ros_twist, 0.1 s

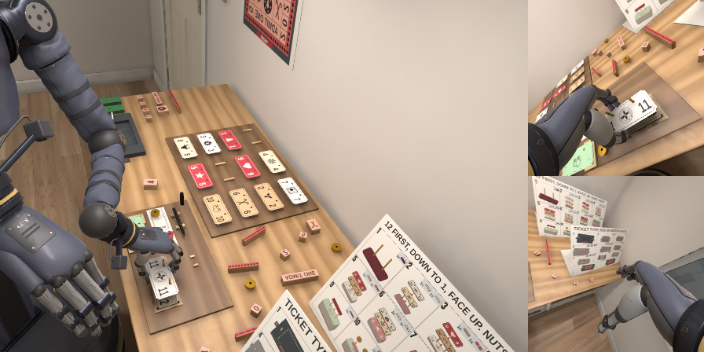R 572 -214 407, 0 0 -100, 100 0 0, 96, tips 15 -12 123, 21 106 124, 4 106 125, -13 107 122, -28 104 102. L 479 81 54, 2 1 -100, -67 -75 -2, 47, tips 16 -14 124, 24 -77 125, 6 -77 125, -10 -43 56, -22 -42 51. Base. Camera 880 -425 882, -24 73 -64, 92 39 10

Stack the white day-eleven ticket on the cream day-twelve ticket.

right_twist: {linear: {x: 0.000, y: 0.000, z: 0.000}, angular: {x: 0.00, y: 0.00, z: 0.00}}
right_gripper: {position: 0.096}
right_thumb: {thumb_x: 0.000, thumb_y: 0.000, thumb_z: 0.000}
right_index: {index_x: 0.000, index_y: 0.000, index_z: 0.000}
right_middle: {middle_x: 0.000, middle_y: 0.000, middle_z: 0.000}
right_ring: {ring_x: 0.000, ring_y: 0.000, ring_z: 0.000}
right_little: {little_x: 0.000, little_y: 0.000, little_z: 0.000}
left_twist: {linear: {x: -0.007, y: -0.004, z: -0.005}, angular: {x: 0.00, y: 0.00, z: 0.00}}
left_gripper: {position: 0.033}
left_thumb: {thumb_x: 0.000, thumb_y: 0.000, thumb_z: 0.000}
left_index: {index_x: 0.000, index_y: 0.000, index_z: 0.000}
left_middle: {middle_x: 0.000, middle_y: 0.000, middle_z: 0.000}
left_ring: {ring_x: 0.000, ring_y: 0.000, ring_z: 0.000}
left_little: {little_x: 0.000, little_y: 0.000, little_z: 0.000}
cmd_vel: {linear: {x: 0.000, y: 0.000}, angular: {z: 0.00}}
